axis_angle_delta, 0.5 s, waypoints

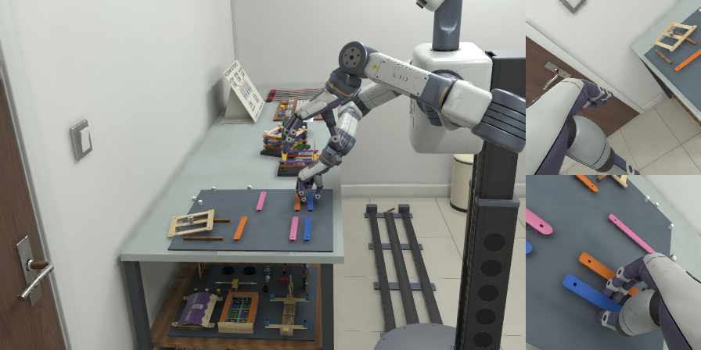R 441 -66 22, 0 0 -100, 99 11 0, 15, tips 15 31 125, 24 61 126, 7 62 126, -10 41 66, -21 39 59. L 374 388 368, 0 0 -100, -100 0 0, 96, tips 15 12 123, 21 -106 124, 4 -106 125, -13 -107 122, -28 -104 102. Base. Camera 236 1556 761, 20 -91 -37, -98 -20 -6

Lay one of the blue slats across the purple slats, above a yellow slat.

right position: 0.0 0.0 0.3; gripper: 0.0; thumb: 0.0 0.4 -0.2; index: 0.0 -0.1 -0.1; middle: 0.0 -0.1 -0.1; ring: 0.0 0.0 -0.3; little: 0.0 0.0 -0.2
left position: 0.0 0.0 0.0
base: 0.0 0.0 0.0
